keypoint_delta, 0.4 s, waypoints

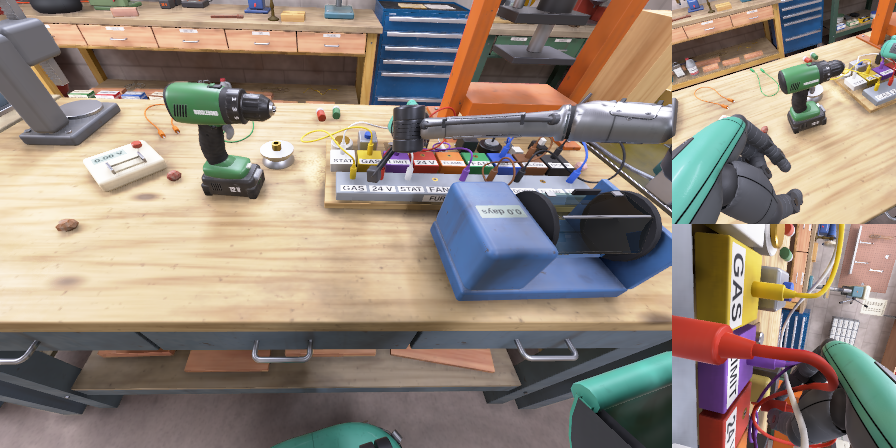R 206 317 577, 71 56 43, -46 -8 88, 2, tips 15 34 125, 16 57 126, 6 44 66, -10 42 59, -22 40 54. L -380 120 205, 48 88 -4, -7 -1 -100, 10, tips 15 -29 124, 15 -65 126, 7 -43 74, -10 -40 66, -22 -39 59. Base. Head -14 40. Camera 400, 2 73 68, 100 -3 0

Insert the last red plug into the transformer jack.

R496500504498500504502500496t500507498i501494497m500500500r500500500l501501499 L500499500500500496501500505t500500500i500501500m500500500r500500499l501500499 B500500500
